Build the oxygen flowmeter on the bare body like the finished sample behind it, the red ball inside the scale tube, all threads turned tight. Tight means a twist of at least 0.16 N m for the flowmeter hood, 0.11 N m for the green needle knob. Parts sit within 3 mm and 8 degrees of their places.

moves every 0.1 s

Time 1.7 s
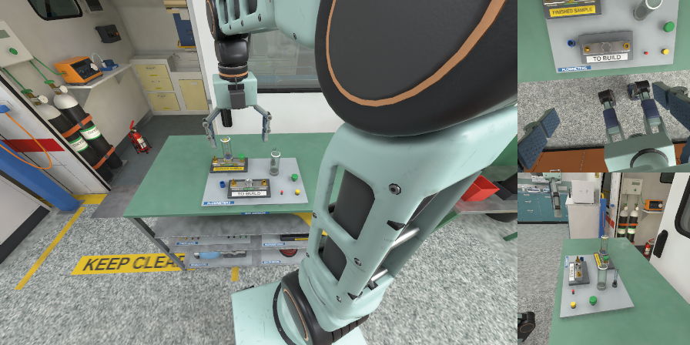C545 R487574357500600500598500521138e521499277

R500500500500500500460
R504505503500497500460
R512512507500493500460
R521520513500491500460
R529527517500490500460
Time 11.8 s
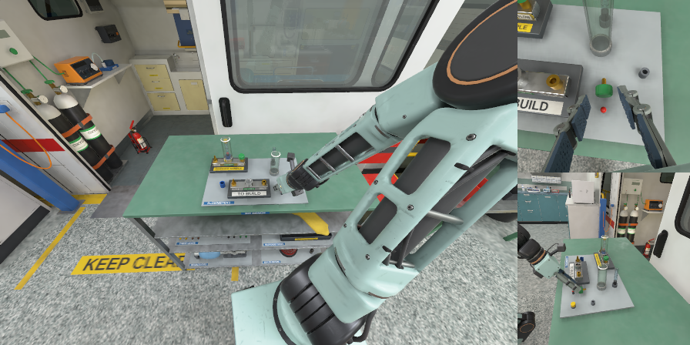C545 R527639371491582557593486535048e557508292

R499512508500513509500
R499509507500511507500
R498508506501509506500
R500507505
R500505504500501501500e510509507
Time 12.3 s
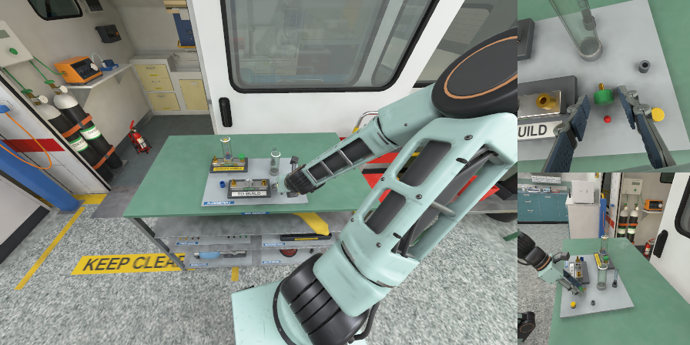C545 R526645376491580559599499515048e567516299

R499503503e506505504
R500502502e502503503
Re501501501
hold
hold
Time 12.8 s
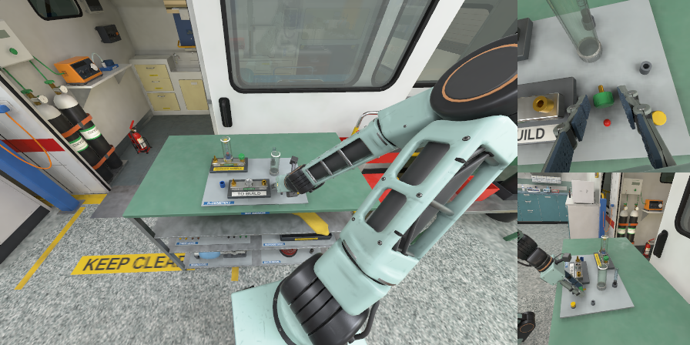C545 R526646377491580559599500515048e569518301

R500500500500500500476
hold
hold
hold
hold
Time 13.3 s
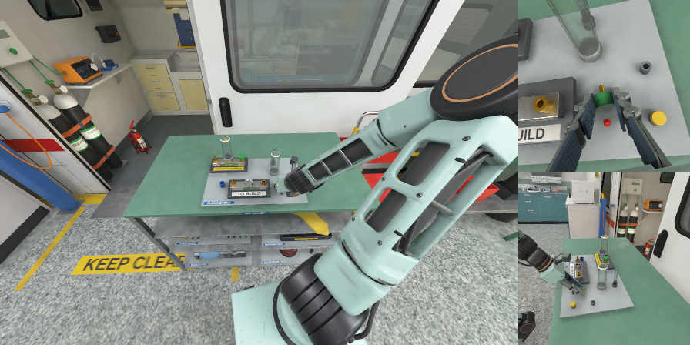C545 R526646377491580559599500515029e569518301

hold
R500498500
R500495499
R500491499498502504500
R499487500494506511500
R497486500489510516500
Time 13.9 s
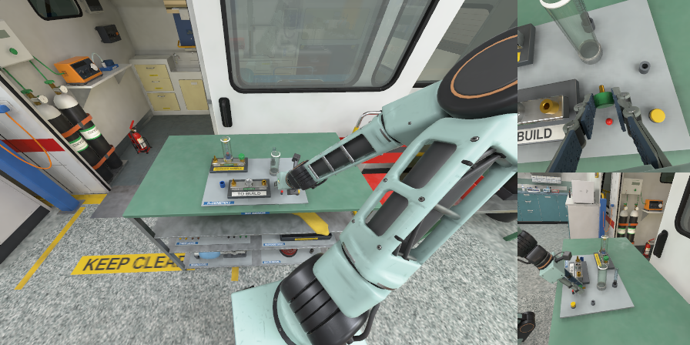C545 R526642376488582556599507511029e566514296

R494486500485513520500
R491486501483515522500e450481498
R489485503483516522500e458488504
R489486501482515521500
R489487500480515520500
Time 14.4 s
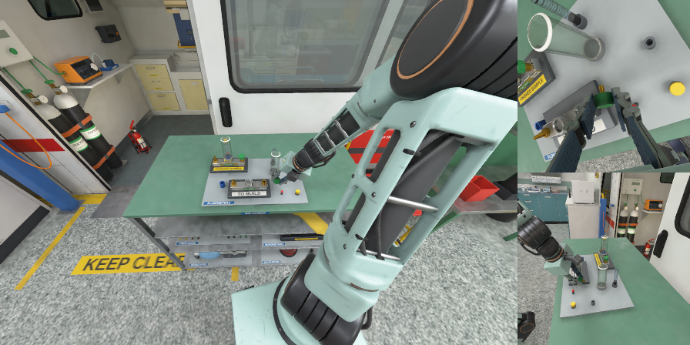C545 R521634377466587537587544476029e546506295

R490489500479515519500
R489489500478516518500
R488488501477515517500
R488489501476515516500
R488489501476515515500
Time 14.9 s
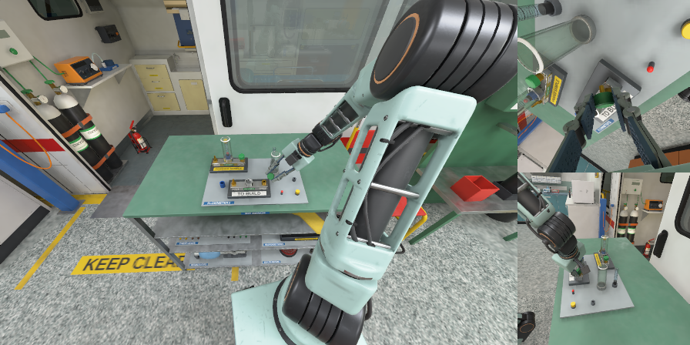C545 R516628377447583516561550439029e547510304

R487489501476514514500
R487492501474514514500
R490498501473513513500
R494502500473512512500
R496505500472511511500
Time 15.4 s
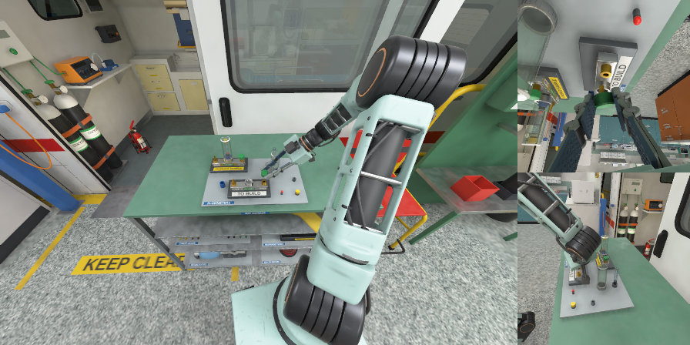C545 R510625378427568492528519406029e551520318

R499505500478509508500
R500504500488505504500
R500502499496502501500
R499501500499500500500
hold
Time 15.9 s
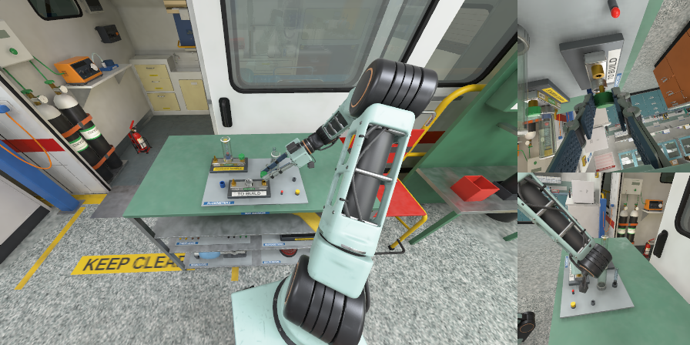C545 R509627378421559485519500402029e554527324

R500500500500500500500
hold
R501504500
R501511500
R501514500
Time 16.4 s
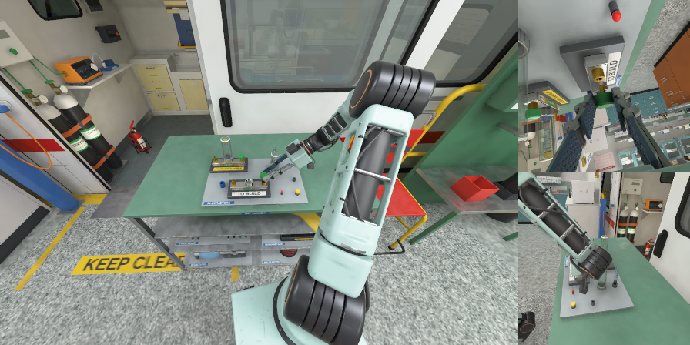C545 R510629378421559485519500402029e554528325

R501513500
R501511500
R500507500
R500504500
hold
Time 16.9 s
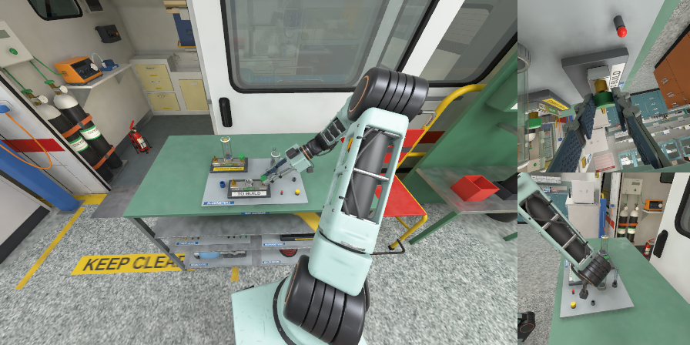C545 R510633378420559485519500402029e555530327

hold
R500500500
hold
hold
hold
R500500500500500500511
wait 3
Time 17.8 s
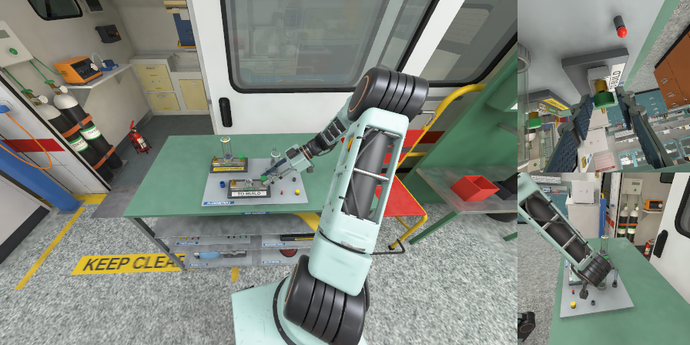C545 R510633378420559485519500402040e555530327

R500501500500500497500
R500502500502500490500
R499502500503500485500
R498500499503500483500
R498500500504500482500
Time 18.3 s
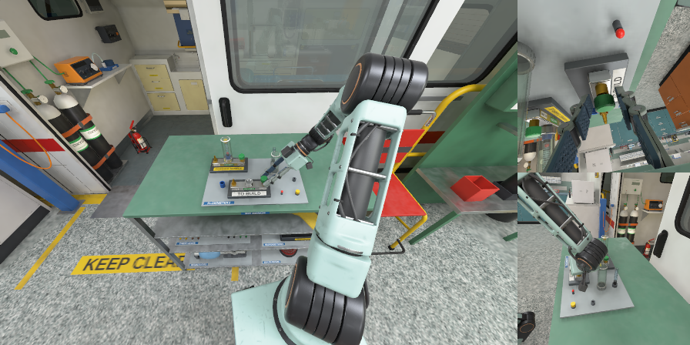C545 R510634378431571486519500402040e547523323

R496500499504500482500
R496500499503500482500
R496500499503499482500
R497500499504499483500
R497499500504500483500
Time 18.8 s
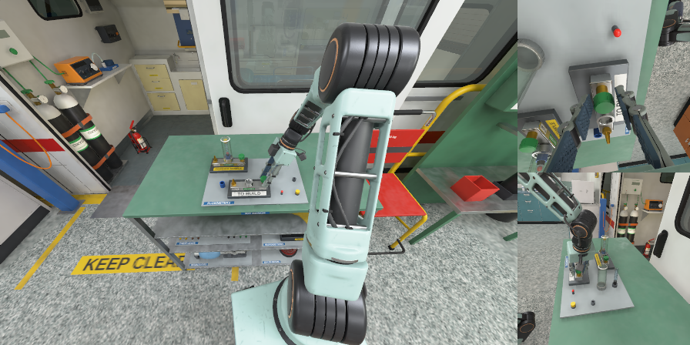C545 R507634377461592492519500402040e533514315

R498500499504500482500
R498500500503500482500
R498500500503500482500
R500500500504500483500
R500500500503500485500
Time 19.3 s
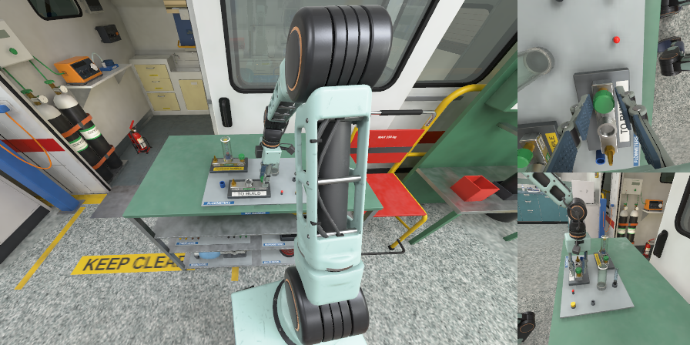C545 R507634377492600498519500402040e520510309

R500499500502500492500
hold
R501500500
hold
hold
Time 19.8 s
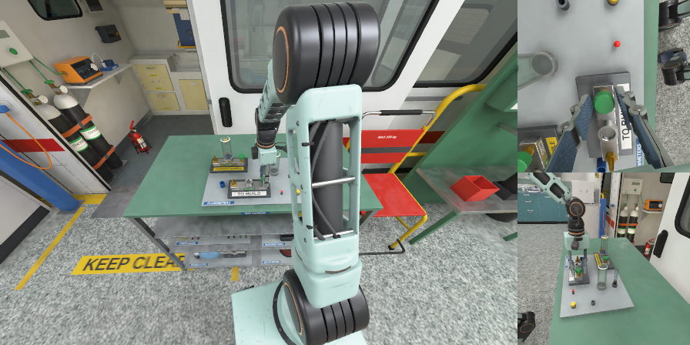C545 R507634377500600500519500402040e517510308

R500500499500500500484
hold
R500500500
hold
R500500500500501500500
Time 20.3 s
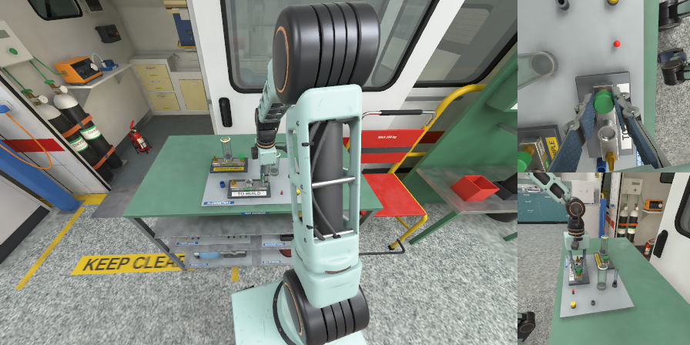C545 R507634377500600500519500402028e517510308

R500500500500517500500
R500500500500538500500
R500500500500550500500
R500500500500552500500
R500500500499552500500
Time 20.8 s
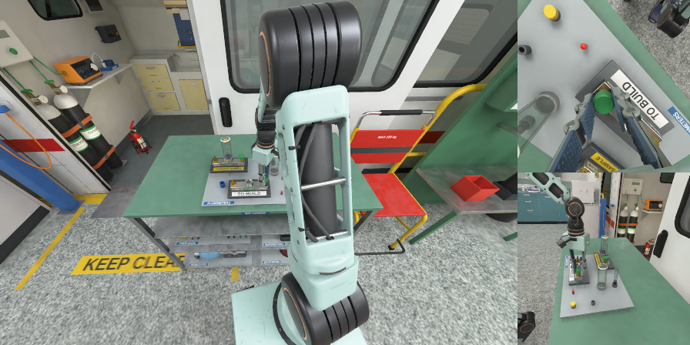C545 R507634377500600500454500411028e512510308

R500500500499552500500
R500500500500552500500
R500500500500550500500e491502500
R500500501499534500500
R500500501500514500500
